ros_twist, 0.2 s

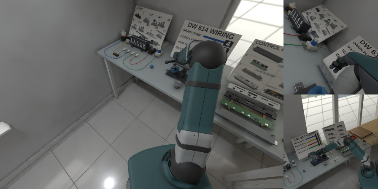R 718 -221 82, 28 -10 -95, 90 -32 30, 86, tips 15 -5 124, 22 96 125, 4 96 125. Base. Camera 14 160 657, 61 -11 -78, -18 -98 0

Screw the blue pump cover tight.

twist: {linear: {x: 0.050, y: 0.006, z: -0.001}, angular: {x: -0.04, y: -0.09, z: 0.05}}
gripper: {position: 0.084}
thumb: {thumb_x: 0.000, thumb_y: 0.000, thumb_z: 0.000}
index: {index_x: 0.000, index_y: 0.000, index_z: 0.000}
middle: {middle_x: 0.000, middle_y: 0.000, middle_z: 0.000}
cmd_vel: {linear: {x: 0.000, y: 0.000}, angular: {z: 0.00}}
